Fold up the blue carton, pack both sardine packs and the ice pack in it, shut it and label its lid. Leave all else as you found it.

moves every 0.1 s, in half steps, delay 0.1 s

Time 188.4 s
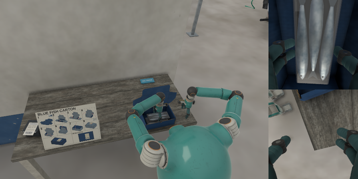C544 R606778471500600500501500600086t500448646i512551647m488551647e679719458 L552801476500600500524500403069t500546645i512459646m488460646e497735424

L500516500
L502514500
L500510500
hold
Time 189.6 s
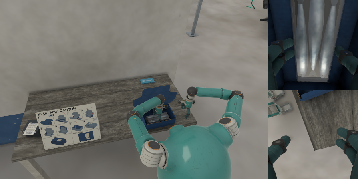C544 R606778471500600500501500600086t500448646i512551647m488551647e679719458 L552805476500600500524500403082t500552646i512453647m488453647e499736424

Lt500502500
hold
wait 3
L500492500
L500478500
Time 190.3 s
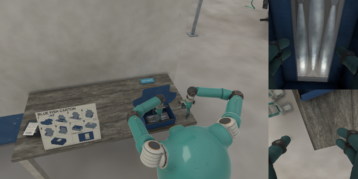C544 R606778471500600500501500600086t500448646i512551647m488551647e679719458 L552805476500600500524500403087t500553646i512449646m488449647e498736424

R519500508500504500500 L500454500
R555500520500512500500 L500424498
R582500529500516500500 L503408490
R590500530500516500500e559460451 L507406475e480450504
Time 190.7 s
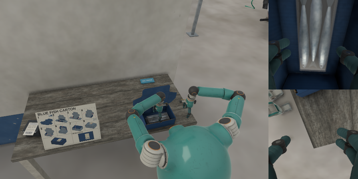C544 R613778474500600500507500600086t500448646i512551647m488551647e686716452 L551792476500600500524500403087t500553646i512449646m488449647e496729425

R588502530500516500500 L497424458500498500500e467460494
R588500530500518500500 L471446445500494500500e445476480
R586500530500518500500 L445470440498490498500e428492466
R586500530500516500500 L427490442498488498500e420500457
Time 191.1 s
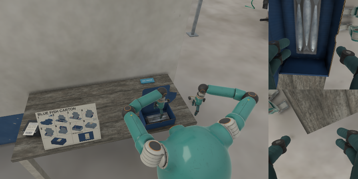C544 R634778481500600500521500598086t500448646i512551647m488551647e696708442 L546777465500600501528501404087t500553646i512449646m488449647e485723421

R567500524500512500500 L419500445498486500500
R531500510 L417504447498486500500
L418502449498486500500
L418502449500484500500
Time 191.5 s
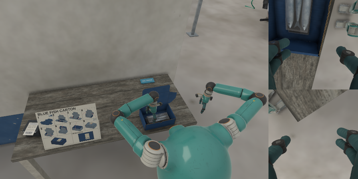C544 R643778484499600500526501597086t500448646i512551647m488551647e699704438 L530777454500600500537500407087t500553646i512449646m488449647e467724409

L417502447500486500500
R500500500 L417502447498486500500
L418502449498486500500
L418502449500486500500
